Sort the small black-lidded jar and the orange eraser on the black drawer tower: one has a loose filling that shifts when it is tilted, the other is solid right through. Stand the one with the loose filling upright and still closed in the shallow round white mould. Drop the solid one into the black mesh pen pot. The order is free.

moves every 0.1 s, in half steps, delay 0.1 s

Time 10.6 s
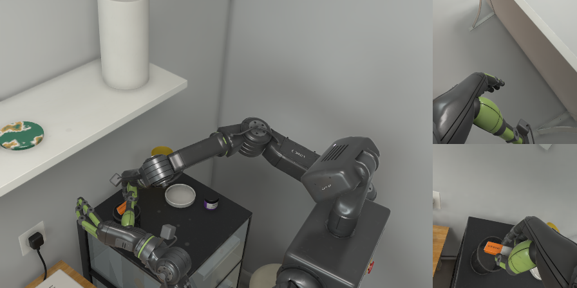C537 R460748505489599494452500587008t517531624i515563625m506545562r490543556l478542551e544698527 L454702461463483591592507538096t515512623i521394624m504394625r487393622l472396602e508783403

R503530501500500500500t500504499i501496499e491538505
R503514501t500500501i500499500e496518500
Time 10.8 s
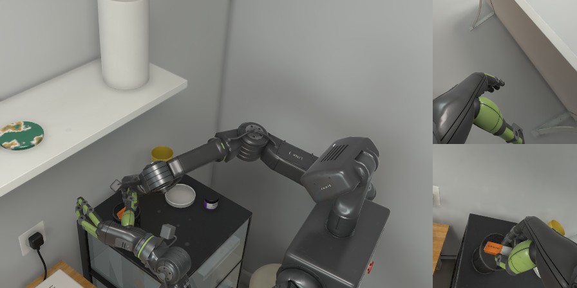C537 R460753505489599494452500588008t517531624i515563625m506545563r490543556l478542551e543703528 L454702461463483591592507538096t515512623i521394624m504394625r487393622l472396602e508783403

Rt500498500i500502500
Rt500496500i500504500
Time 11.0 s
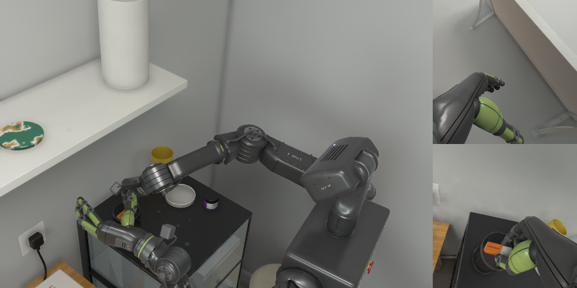C537 R460754505489599494452500588010t517530624i515563625m506545563r490543556l478542551e543705529 L454702461463483591592507538096t515512623i521394624m504394625r487393622l472396602e508783403

Rt500496499i500505500
Rt500496500m500499502r500499501l500499501
